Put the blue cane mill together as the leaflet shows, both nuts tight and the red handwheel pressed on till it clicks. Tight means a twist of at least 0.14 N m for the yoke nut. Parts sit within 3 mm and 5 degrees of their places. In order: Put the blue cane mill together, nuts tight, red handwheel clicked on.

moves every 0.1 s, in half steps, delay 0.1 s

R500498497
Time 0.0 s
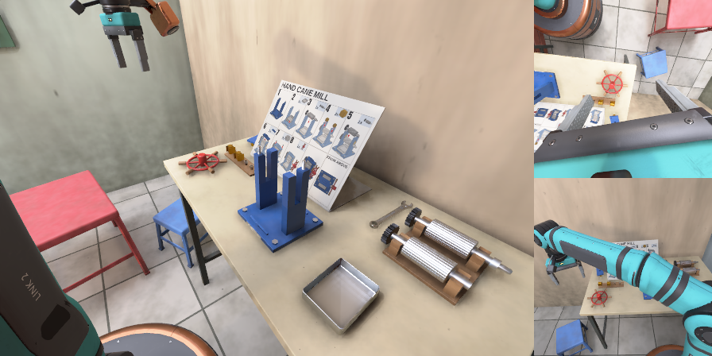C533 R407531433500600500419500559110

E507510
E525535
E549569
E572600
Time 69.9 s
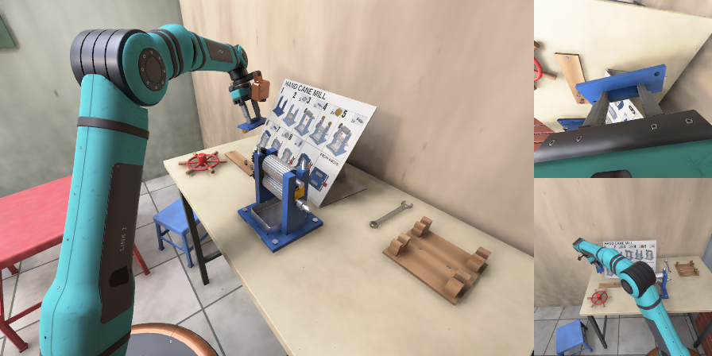C533 R487584476530593479557500582050

R462420392501476504500
R479426385500472504500
R491430382502470503500
R510436377502468504500
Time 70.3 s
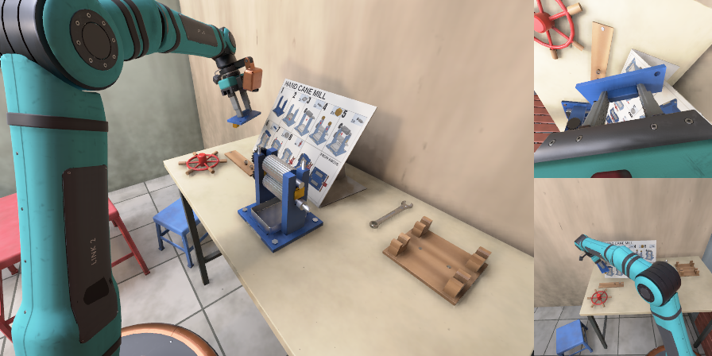C533 R482571456530594485542501591050

R521442374502466504500
R532448371501464504500
R536448369503464503500
R540448367502462501500
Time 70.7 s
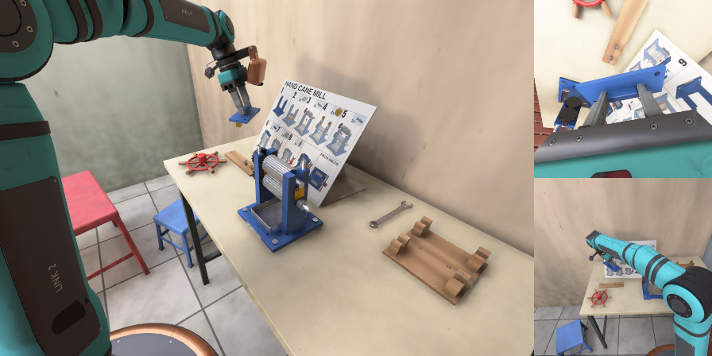C533 R487562434530595493521500598050

R541450367502462500500
R541452366502462498500
R541456368502462498500
R541466369502460498500
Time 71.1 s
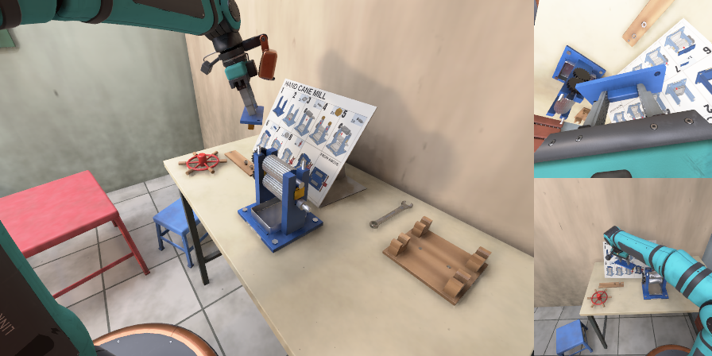C533 R494555410531595502496499600050

R543478369502458496500
R543496370503454494500
R544510372501452492500
R544524375502450490500
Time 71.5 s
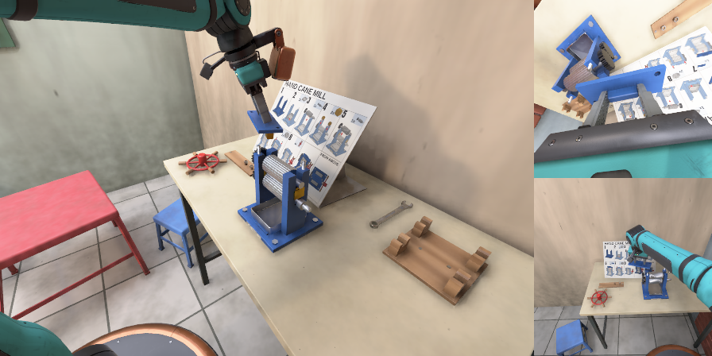C533 R503555384531594514464498593050

R541528385501454490500
R533524408502464490500
R522516437501474494500
R511506467500486496500
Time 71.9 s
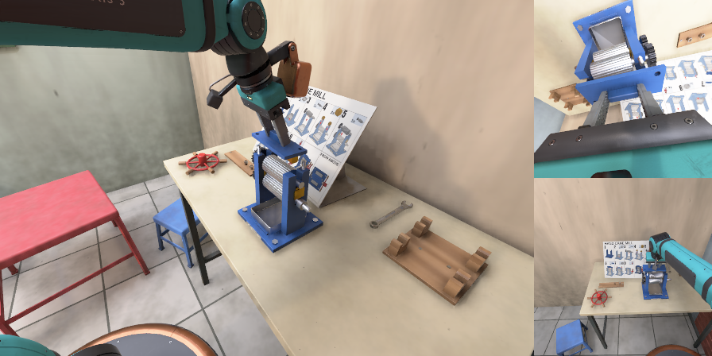C533 R509559369532592522446499584050

hold
hold
hold
hold
hold
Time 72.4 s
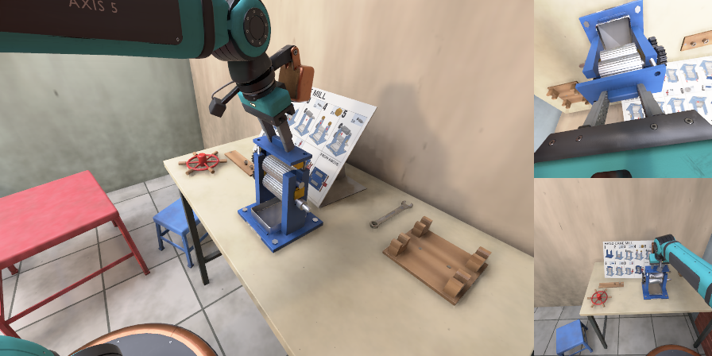C533 R509560368532592522444500583050

hold
hold
R498496499
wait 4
R498496499
R497500501
R497502501
R497504501
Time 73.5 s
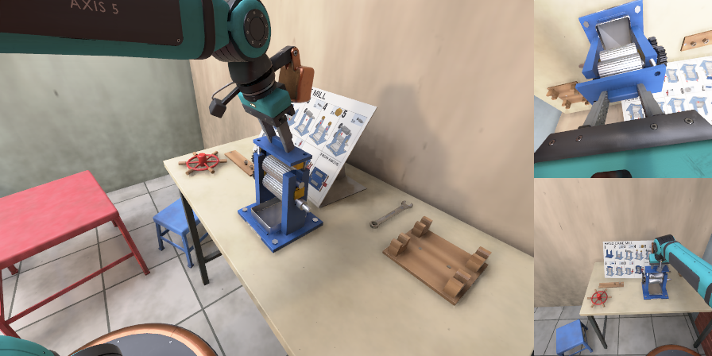C533 R509561368532592522444500583050

R497506498
R497510498
R497512498
R498516499
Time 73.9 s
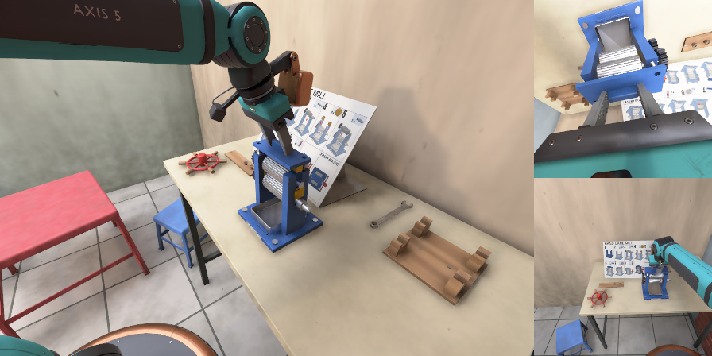C533 R509563368532592523444500583050

R498518499
R498516499
R498508499
hold
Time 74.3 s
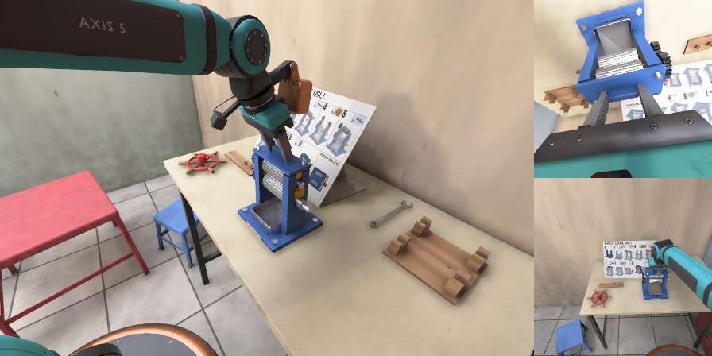C533 R509567368532592522444500583050

hold
R498500499500500500512
hold
hold
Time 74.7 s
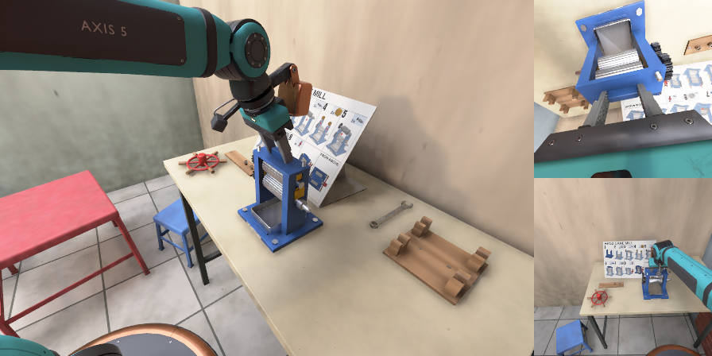C533 R509567368532592522444500583062

hold
R499496497
R499486497
R498472499500498500494
R495452507496490499500
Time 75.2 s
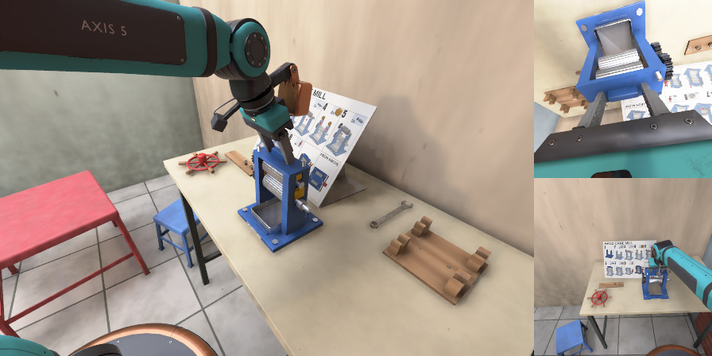C533 R509566368532592522444500583062

R491444520488476499484
R483472552478454499500
R474514586472434501488
R469550609468424503500
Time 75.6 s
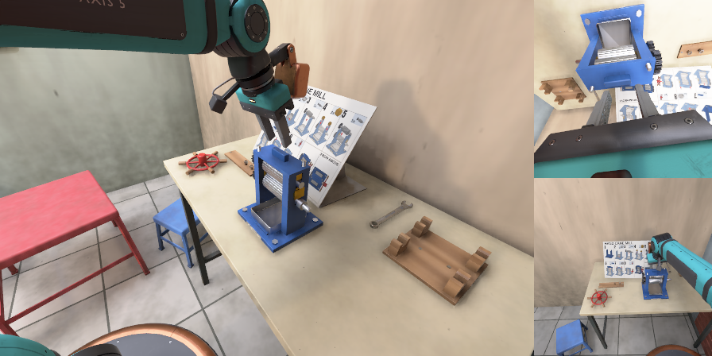C533 R507559374529594520429507570033

R467564617470422505494
R463572614473422506500
R464578610475424508500
R461586605477426508500
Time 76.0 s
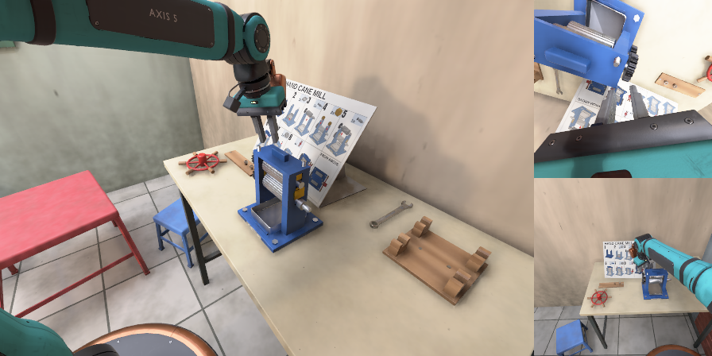C533 R501573397517598512403514521024

R458590601479430509500
R457592598483430510500
R458592597486432512500
R461592596488432513500
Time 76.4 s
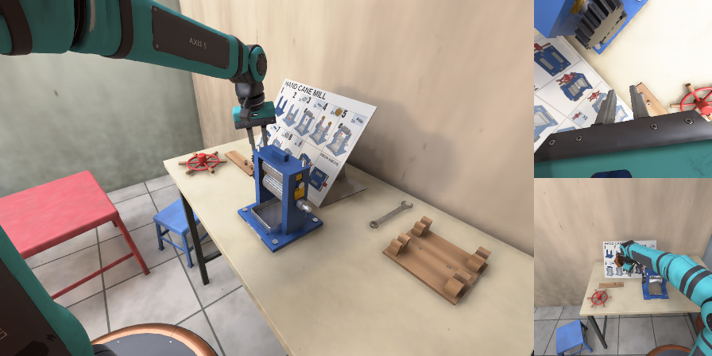C533 R494587413509599505402510481024

R464586588489438512500
R471566568492450510500
R480544546496466509500
R490520522
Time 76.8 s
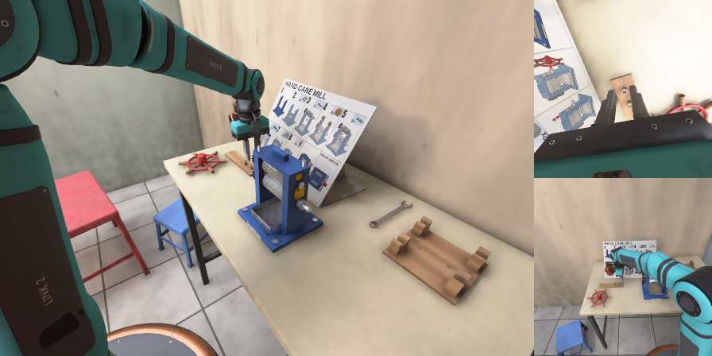C533 R488602428502600500415501447024

R496506507501494503500
hold
hold
R500512500
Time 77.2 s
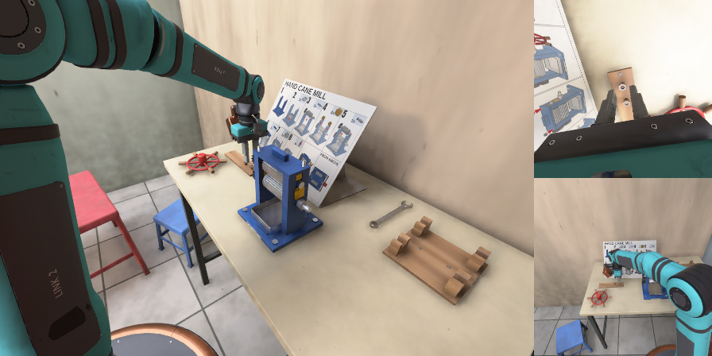C533 R487604430500600500418500443024

R499524502
R499532502
R500528500
R501520498
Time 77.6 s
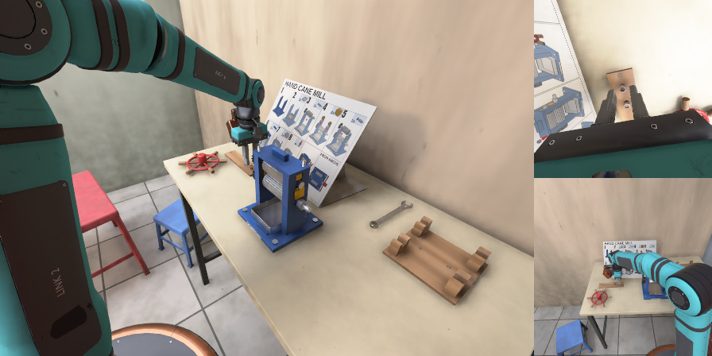C533 R487609430500600500418500443024

R501512498
hold
hold
hold
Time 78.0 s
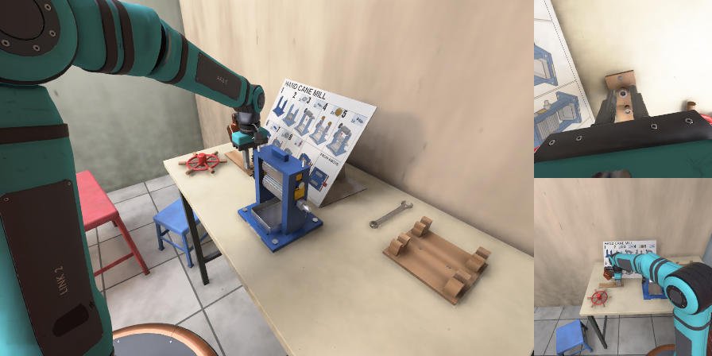C533 R488611430500600500418500443024

R499496497500500500476
hold
hold
hold
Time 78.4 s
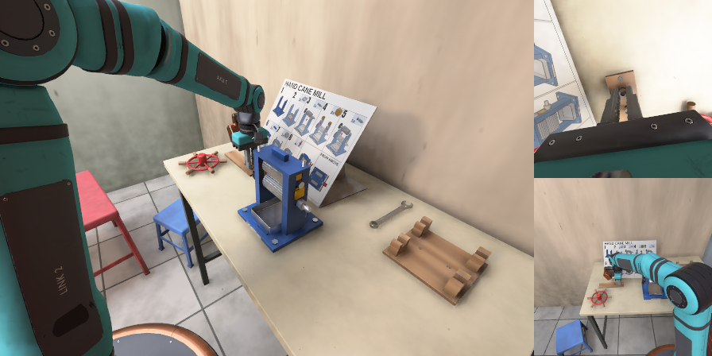C533 R488610430500600500418500443012

R498492499
R498482499
R498472499
R501468498
R501474498
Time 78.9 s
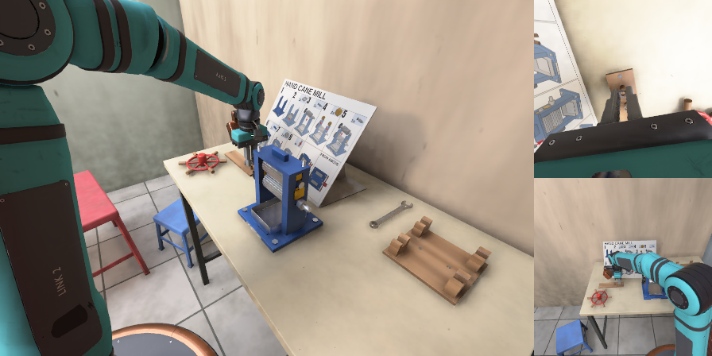C533 R487606430500600500418500443012

R501484498
hold
hold
R499498497
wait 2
R505484489501496498500
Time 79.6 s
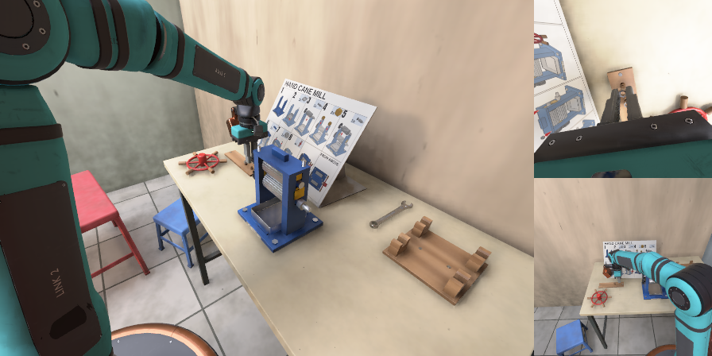C533 R488605430500600500418500443012

R513466477501492498500
R523436457500484500500
R533412440500476500500
R540392427500468500500
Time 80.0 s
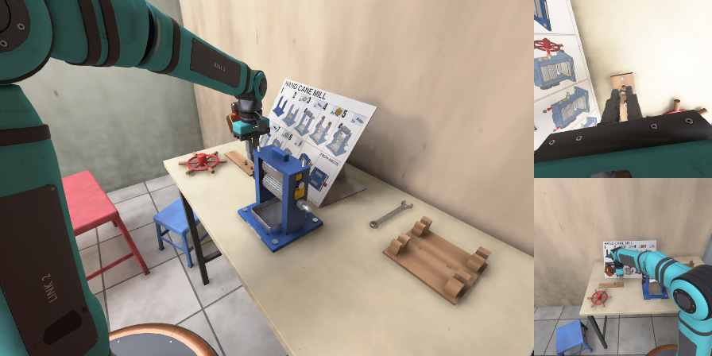C533 R491596424500600500423500436012

R545386421500466500500
R548388416497460500500
R548394412497452500500
R551404403499438498500
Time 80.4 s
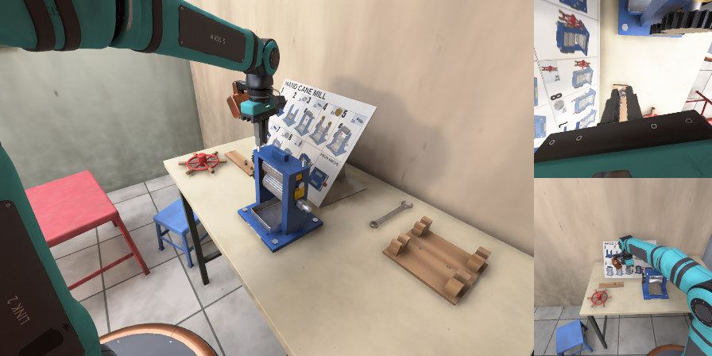C533 R501574408500600500445500416012

R551414394499426498500
R553426385499414498500
R554440379497408499500
R554460373498416501500
